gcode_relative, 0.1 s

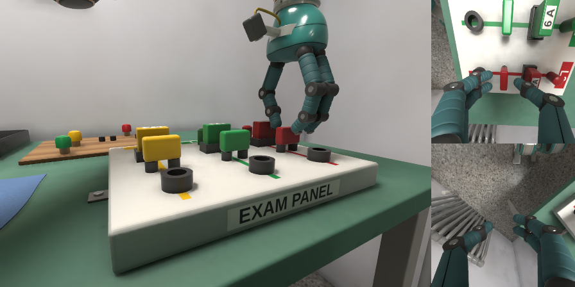R 429 -305 161, -1 2 -100, 1 100 2, 34, tips 0 -26 145, 12 25 146, -12 25 147. L 498 -9 77, -1 -1 -100, 76 65 -2, 36, tips 0 27 145, 12 -26 147, -12 -26 147. Base. Head 14 12. Camera 179 23 104, 95 24 -20, 25 -97 0

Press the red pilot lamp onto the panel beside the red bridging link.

T2 G91 G1 X2.8 Y5.4 Z9.9 A0.0 B0.0 C0.0 S36.3
